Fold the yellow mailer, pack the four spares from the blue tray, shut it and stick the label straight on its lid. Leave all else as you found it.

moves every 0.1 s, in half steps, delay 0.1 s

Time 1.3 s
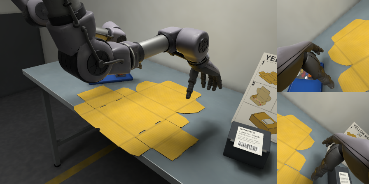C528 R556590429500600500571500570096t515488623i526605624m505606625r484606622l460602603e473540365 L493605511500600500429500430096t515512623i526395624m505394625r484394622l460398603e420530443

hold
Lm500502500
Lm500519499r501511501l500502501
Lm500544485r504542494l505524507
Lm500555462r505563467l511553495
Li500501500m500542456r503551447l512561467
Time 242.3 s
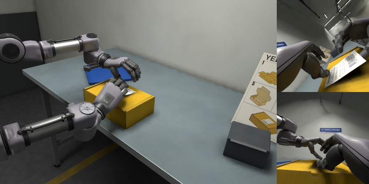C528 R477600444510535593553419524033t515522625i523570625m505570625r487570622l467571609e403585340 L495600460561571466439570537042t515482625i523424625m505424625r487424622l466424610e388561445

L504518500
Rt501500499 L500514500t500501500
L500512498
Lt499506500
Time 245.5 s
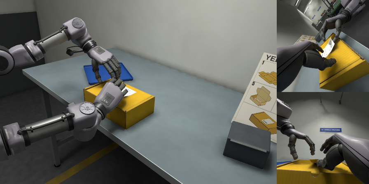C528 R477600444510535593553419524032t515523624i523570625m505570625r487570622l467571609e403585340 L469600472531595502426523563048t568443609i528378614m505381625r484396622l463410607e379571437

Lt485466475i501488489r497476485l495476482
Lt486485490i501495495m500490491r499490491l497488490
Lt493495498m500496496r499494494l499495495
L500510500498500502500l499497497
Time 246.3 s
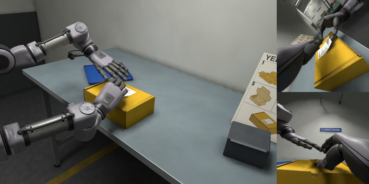C528 R477600444510535593553419524032t515523624i523570625m505570625r487570622l467571609e403585340 L470609472527596498426523563029t556396575i530357597m505347602r480355598l456378585e380570438

L502540498
L502528498
L502522500t499499500
L502514500
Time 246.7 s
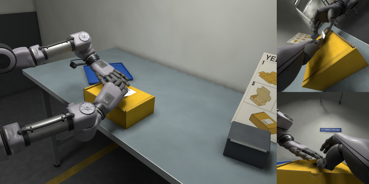C528 R477600444510535593553419524032t515523624i523570625m505570625r487570622l467571609e403585340 L470617471527596498426523563030t557397575i530357597m505347602r480355598l456378585e380569439

hold
Rt500501500 L500504500t498499500
Lt499500500
Lm500499499
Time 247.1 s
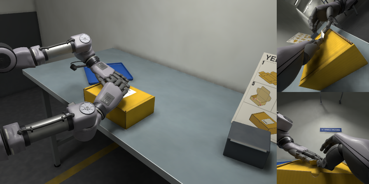C528 R477600444510535593553419524032t515523624i523570625m505570625r487570622l467571609e403585340 L470618471528596497426524563030t556396574i530356595m505346602r480355598l456378585e380569439

L500500498504498504500i500502502m500501500
L500498500508498510500t498499500i500502503m500501500
L498494500510500514500
Rt500501500 L500494500512498514500i500503504m500501501
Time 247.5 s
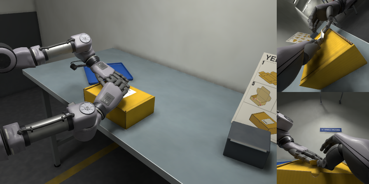C528 R477600444510535593553419524032t515523624i523570625m505570625r487570622l467571609e403585340 L470617472524597500425519564031t556396574i531355595m505346600r480355598l456378585e382569438

R498500498 L500496498510498512500i499504504
R496500494 Lt499500500i499505505
R494498492 L500504498i499504504
R490498486 L498506498504498504500m500502503
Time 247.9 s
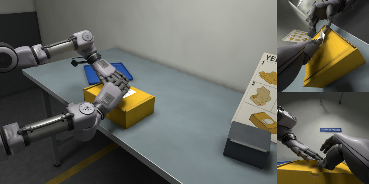C528 R477600444510535593553419524033t514522625i523570625m505570625r487570622l467571609e403585340 L470616472520598504424513564030t554396574i530356595m505346600r480355598l456378585e383568437

R486496482 Lt501500500
R482496478 Li499504505
R484494482 Lm500503504
Li499505505
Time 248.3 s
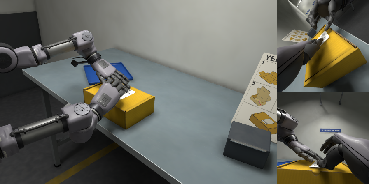C528 R474599441510535593553419524031t515524624i523570625m505570625r487570622l467571609e398586337 L470616472520598504424512564030t556396574i530356595m505345600r480355598l456378585e383568436

Lt501500500i499505506
R500500500 Lm500502503
hold
R502494492t500497500i500503500m500503500r500503500l499503500 L498502500m500501502
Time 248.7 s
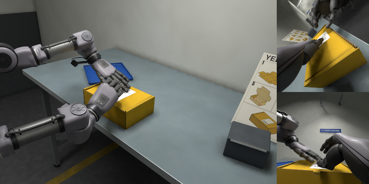C528 R473598440510534593553419524031t515524624i523570625m505570625r487570622l467571609e398586337 L470616472520598504424513564030t556396574i530356596m505345601r480355598l456378585e383568436

R508478476t500493500i501506500m500506500r499506500l499506500 L496488498i499505506m500503503
R522462460t500490500i501509500m500509500r499509500l498509500 L492478494t499500500m500503503
R552448448496494500500t500489500i501510500m500511500r499511500l498509500 L482478484i500504503m500501500
R580440444492490500500t500489500i501511500m500511500r499511500l498510500 L474484474i500498497m500496496
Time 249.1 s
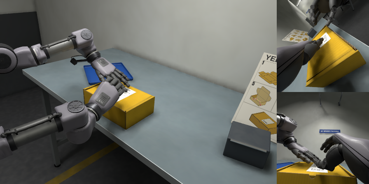C528 R477593434509535593553419525046t515516624i523577625m505577625r486578622l465578609e400586331 L468613471519598505424511564025t556396574i530361602m505351608r480355598l456378585e382570434

R598440446488486498500t500489500i501511500m500511500r499511500l498510499 L468496464i501496495m500496495
R602446448486482498500t500488500i501511500m500511500r499511500l498509498 L468508464
R604452452486482498500t500490500i501510500m500510500r499509500l498507498 L480522476m500497496
R600456458486484498500 L492530490
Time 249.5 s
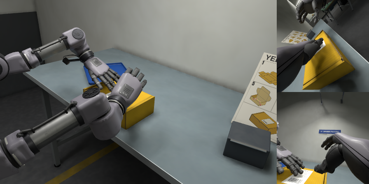C528 R497581422499543590548421539074t515502625i525591625m505591625r485592622l463591608e426583320 L462613464518598506424510564027t555396574i530357597m505350607r480355598l456378585e377575427

R580466470488486498500l499503499 L498530500m500497497
R552478482492490500500 L494530502m500498497
R524492490r500501500 L494524500
Li500502502m500501500
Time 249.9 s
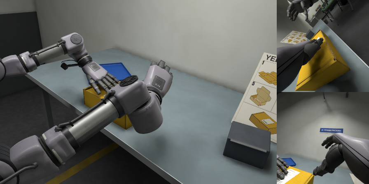C528 R512575416491550586544424549083t515498624i525596625m505596625r485595622l462595607e440576318 L462617464520598505424513564032t555396574i531354593m505343598r480355598l456378585e375575427

Li500502503m500503503
Li499504506
L498512496i499505507m500503504
L498516496i499505506m500504504
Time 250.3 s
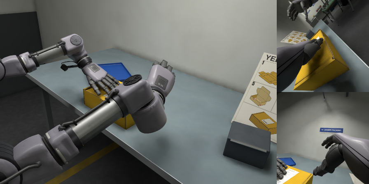C528 R512575416491550586544424548083t515498624i525596625m505596625r485596622l462595607e440577318 L461617464520598504424513563033t555396574i531353592m505343596r480355597l456378585e375575427

L498520496i499507508m500504505
L496520496i499507509m500505506
L496508496i499507508m500506507
L496486496i499507509m500507508
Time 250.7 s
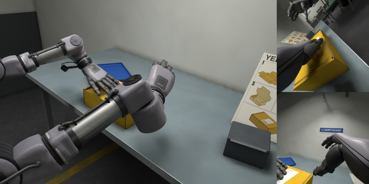C528 R512575416491550586544424548083t515498624i525596625m505596625r485596622l462595607e440577318 L462618464522598503424515563033t555396574i531353592m505343596r480355597l456378585e374576428

L500468498i499509510
L510466510i499507508m500504506
L526472528i500501501
L542484548i500496496m500498499
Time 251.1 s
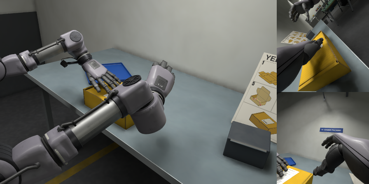C528 R511575416491550586544424548083t515498624i525596625m505596625r485596622l462595607e440577318 L463612465519598505424511564026t555396574i530362603m505349604r480355597l456378585e379573429

L548496554i501495495m500498497
L538506544
L522516528
L510526512
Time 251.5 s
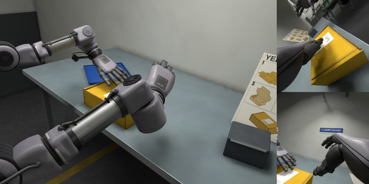C528 R512575416491550586544424548083t515498624i525596625m505596625r485596622l462595607e440577318 L472612475518598505424510564029t555396574i530357597m505347602r480355597l456378585e386565439

L502530506
L498528504
L496526502i500503503m500500501
Li500503503m500501502
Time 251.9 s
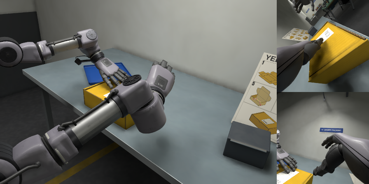C528 R512575416491550586544424548083t515498624i525596625m505596625r485596622l462595607e440577318 L472616477520598505424512564032t555396574i531354593m505344598r480355597l456378585e386564441

hold
Li499505506m500504506
L496512498504500506500i499505505m500505506
Li499507508m500506507
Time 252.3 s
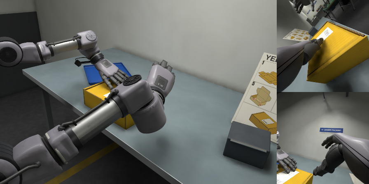C528 R512575416491550586544424548083t515498624i525596625m505596625r485596622l462595607e440577318 L472617477521598504424514564034t555396574i531353592m505342596r480355597l456378585e385565441

Li499505505m500506507
L496504498i499506507m500507509
L494484498i499506507m500507509
L490458500i499506507m500509510
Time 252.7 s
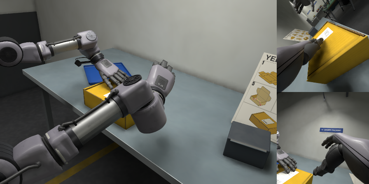C528 R512575416491550586544424548083t515498624i525596625m505596625r485596622l462595607e440577318 L473616477521598504424513564031t555396574i531355594m505344599r480355597l456378585e385565441

L482428506500500504500i499504505m500505506
L470412514496500500500i500500501m500500499
L452416524492500498500i500498499m500496496
L436424530488502496500i500497497m500496496
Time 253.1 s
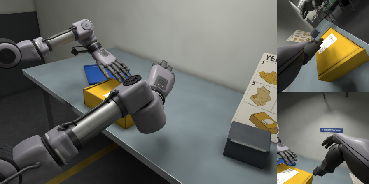C528 R512575416491550586544424548083t515498624i525596625m505596625r485596622l462595607e440577318 L468601478520598503424514564026t555396574i530360600m505350606r480355597l456378585e381567443

L426430534486502494500
L430440532486502496500m500499498
L444454526488502496500m500498497
L462468518m500498497
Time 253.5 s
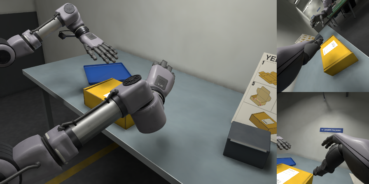C528 R512575416491550586544424548083t515498624i525596625m505596625r485596622l462595607e440577318 L453587485523597494426522563029t555396574i530357597m505347603r480355597l456378585e369569454

L482486508496500500500m500499498
hold
hold
L500500500
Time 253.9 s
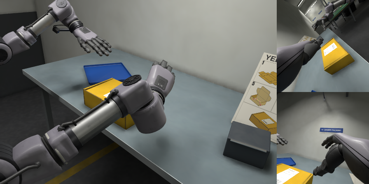C528 R512575416491550586544424548083t515498624i525596625m505596625r485596622l462595607e440577318 L450584486524597492426524563028t555396574i530357597m505349606r480355597l456378585e367568456

hold
hold
hold
hold
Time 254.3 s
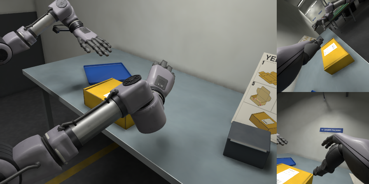C528 R512575416491550586544424548083t515498624i525596625m505596625r485596622l462595607e440577318 L450584486524597492426524563028t555396574i530357597m505350606r480355597l456378585e367568456

hold
hold
hold
hold
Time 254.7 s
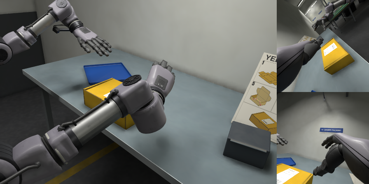C528 R512575416491550586544424548083t515498624i525596625m505596625r485596622l462595607e440577318 L450584486524597492426524563028t555396574i530357597m505350606r480355597l456378585e367568456

done
